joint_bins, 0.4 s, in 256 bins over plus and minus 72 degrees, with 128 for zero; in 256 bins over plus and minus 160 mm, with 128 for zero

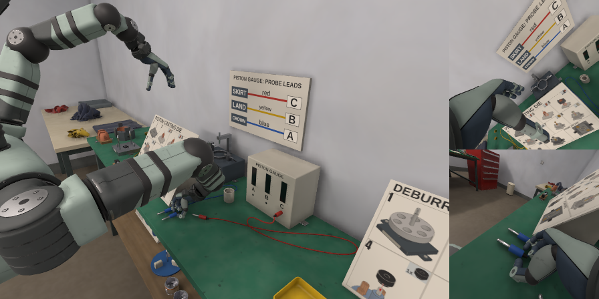R joints 99 4 28 67 -20 -47 -53, 472 23 3, -46 7 -88, 16 99 -1, 12, tips 15 22 90, 14 57 91, 5 36 63, -9 34 56. L joints 155 14 52 70 70 -36 -37, 543 149 450, 0 0 -100, -100 0 0, 81, tips 13 10 103, 18 -89 104, 3 -89 105, -11 -90 102. Torso joints 740. Base. Camera 42 -616 570, 68 63 -38, 68 -74 0

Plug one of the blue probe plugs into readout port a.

127 128 128 128 128 129 128 38 128 128 128 128 128 128 128 128 128 128 128 128 128 128 128 128 128 128 128 255 128 128 128 128 128 128 128 128 128 128 128 128 128 128 128 128
